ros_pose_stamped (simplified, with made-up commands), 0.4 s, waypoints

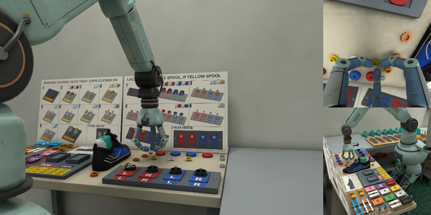R 528 -40 35, 0 0 -100, 34 94 0, 16, tips 0 -16 132, 14 8 132, -14 8 132. Base. Camera -264 -337 265, 95 31 -10, 30 -95 -4
pose: {position: {x: 0.5276, y: -0.0397, z: 0.0348}, orientation: {x: -0.172, y: -0.985, z: 0.001, w: 0.002}}
gripper: {position: 0.0162}
thumb: {thumb_x: 0.0000, thumb_y: -0.0165, thumb_z: 0.1321}
index: {index_x: 0.0142, index_y: 0.0079, index_z: 0.1323}
middle: {middle_x: -0.0136, middle_y: 0.0077, middle_z: 0.1321}
base: {forward: 0.0000, left: 0.0000, turn_left: 0.000}

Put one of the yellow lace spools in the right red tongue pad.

pose: {position: {x: 0.5441, y: -0.0416, z: 0.0301}, orientation: {x: -0.172, y: -0.985, z: 0.001, w: -0.003}}
gripper: {position: 0.0159}
thumb: {thumb_x: 0.0000, thumb_y: -0.0164, thumb_z: 0.1321}
index: {index_x: 0.0136, index_y: 0.0076, index_z: 0.1324}
middle: {middle_x: -0.0134, middle_y: 0.0074, middle_z: 0.1321}
base: {forward: -0.0002, left: -0.0001, turn_left: 0.000}
